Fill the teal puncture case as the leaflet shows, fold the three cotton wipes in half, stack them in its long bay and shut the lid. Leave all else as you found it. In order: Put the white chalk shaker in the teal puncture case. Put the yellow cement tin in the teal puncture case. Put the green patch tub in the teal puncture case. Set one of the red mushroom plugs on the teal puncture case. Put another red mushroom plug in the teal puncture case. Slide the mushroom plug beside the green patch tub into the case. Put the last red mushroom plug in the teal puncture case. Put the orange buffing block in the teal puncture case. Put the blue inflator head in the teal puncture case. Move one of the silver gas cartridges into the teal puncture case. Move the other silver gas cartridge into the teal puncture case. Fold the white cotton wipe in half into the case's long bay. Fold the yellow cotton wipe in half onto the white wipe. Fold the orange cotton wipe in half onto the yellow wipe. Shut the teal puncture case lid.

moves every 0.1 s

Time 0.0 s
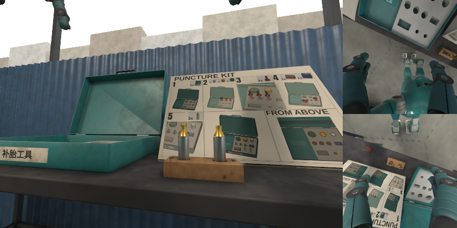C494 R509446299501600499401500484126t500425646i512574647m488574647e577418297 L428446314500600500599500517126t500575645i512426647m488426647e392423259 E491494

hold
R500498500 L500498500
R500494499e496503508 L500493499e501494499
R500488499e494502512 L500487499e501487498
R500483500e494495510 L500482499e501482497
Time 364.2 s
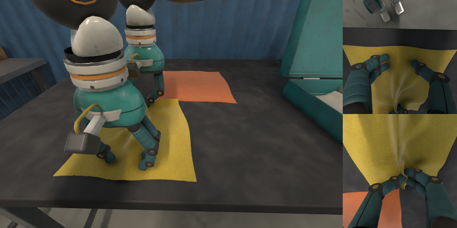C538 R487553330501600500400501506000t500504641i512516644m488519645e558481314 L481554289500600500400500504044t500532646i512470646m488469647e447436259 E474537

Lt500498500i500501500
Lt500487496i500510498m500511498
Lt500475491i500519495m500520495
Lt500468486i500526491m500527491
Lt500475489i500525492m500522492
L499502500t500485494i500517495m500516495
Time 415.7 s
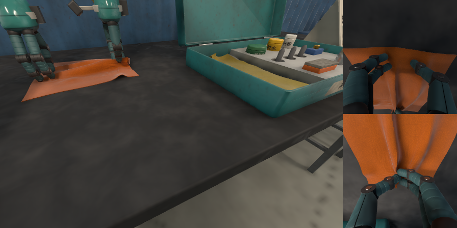C538 R463531357500600500461500592000t500493641i512503644m488504645e528475320 L420533340501600498461502592043t500531646i512467647m488475647e419455269 E474537

L500504499t500494500i500501500m500505500
Lt500494500m500506500
L500505499t500493500m500505500
Lt500493499m500505500
Lt500492499m500506500
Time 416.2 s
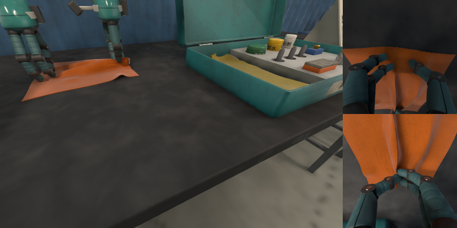C538 R463531357500600500461500592000t500493641i512503644m488504645e528475320 L420533340501600499461501592036t500527647i512466647m488482647e419454269 E474537

Lt500492499i500501500m500506500
Lm500506500
Lt500494499m500506499
Lt500494500m500501500
Lt500494500i500499500
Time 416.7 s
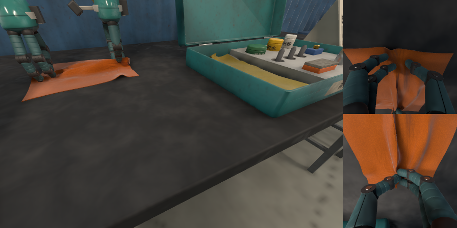C538 R463531357500600500461500592000t500493641i512503644m488504645e528475320 L420533339501600498461502592026t500519646i512468647m488485647e419454269 E474537

Lt500494500
Lt500494499
L500506499t500493499m500502499
Lt500493499
L500505499t500494500
Lt500494500m500501500
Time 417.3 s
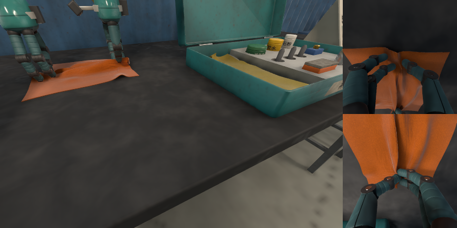C538 R463531357500600500461500592000t500493641i512503644m488504645e528475320 L420533340501600499461501592020t500512646i512466647m488484647e419454269 E474537

Lt500494500
Lt500493499
Lt500492499
Lt500492499
Lt500492499
Lt500488494i500508498m500509497
